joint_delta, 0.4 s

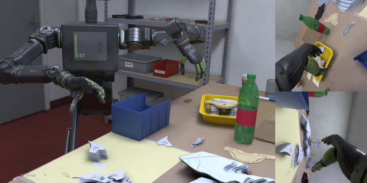R joints 65 27 -72 94 17 -26 -2, 626 32 178, 87 13 -48, 6 93 36, 96, tips 15 -12 123, 21 106 124, 4 106 125, -13 107 122, -28 104 102. L joints 127 82 -111 119 71 -112 71, 347 457 225, -32 6 -94, -63 -76 17, 58, tips 15 -10 124, 21 -83 125, 4 -83 126, -13 -84 121, -28 -86 109. Torso joints 341. Camera 1736 142 558, -96 6 -28, 5 100 2

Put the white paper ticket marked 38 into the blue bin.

R549400508333729353590500t500500500r500500500 L500500500500500500500499t500500499i500500500m500500500l500500500
